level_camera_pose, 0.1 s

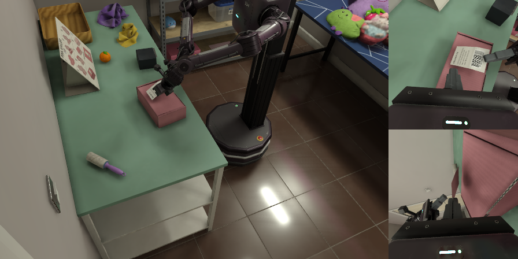R -110 1085 1293, -46 18 -87, 18 98 11, 0. L -139 1059 1181, -42 82 40, 69 0 72, 0. Base. Camera 2015, 3 75 66, 100 -4 0
R473771573454518413518598511000 L465765545458582540569500572000 B500500500

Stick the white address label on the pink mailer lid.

R472772573454518413518598511000
